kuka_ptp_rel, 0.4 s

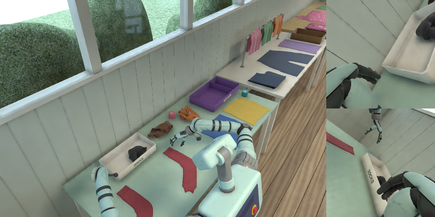R joints 51 78 -28 112 107 -55 8, 547 -220 138, 19 20 -96, 64 71 28, 49, tips 13 8 105, 17 70 105, 3 70 105. L joints 81 57 -48 70 95 -66 21, 720 247 136, 13 -6 -99, -90 41 -14, 81, tips 13 10 103, 18 -89 104, 4 -89 105. Torso joints 157. Base. Camera -168 650 1267, 55 -59 -59, -75 -66 -5

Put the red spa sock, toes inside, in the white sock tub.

R: PTP_REL {A1 0.44, A2 -0.14, A3 -0.28, A4 0.21, A5 -0.44, A6 -0.22, A7 0.68}
R: GRIP(49.7)
L: PTP_REL {A1 -0.22, A2 0.17, A3 0.17, A4 -0.07, A5 0.24, A6 0.15, A7 -0.38}
SET_base({forward -3.1, left 18.7, turn_left 0.00})
